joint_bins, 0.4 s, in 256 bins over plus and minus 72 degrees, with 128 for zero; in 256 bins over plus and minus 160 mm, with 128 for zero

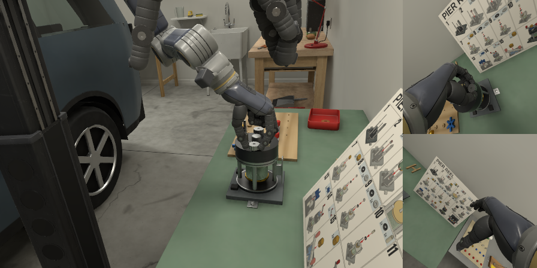R joints 92 49 -53 121 60 -100 1, 369 -392 1248, 0 0 -100, 100 0 0, 96, tips 15 -12 123, 21 106 124, 4 106 125, -13 107 122, -28 104 102. L joints 6 27 -73 85 -7 -77 66, 431 -60 993, -1 0 -100, -100 7 1, 17, tips 16 -29 124, 24 -61 125, 6 -62 125, -9 -40 61, -21 -39 55. Torso joints 818. Base. Camera 387 -644 1288, -11 90 -42, 99 8 -8

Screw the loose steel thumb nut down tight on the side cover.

128 128 128 128 128 128 128 255 128 128 128 128 128 128 128 128 128 128 128 128 128 128 128 159 146 103 128 192 169 39 5 127 125 127 128 130 127 128 129 128 128 127 126 128 127 125 128 128 128 128
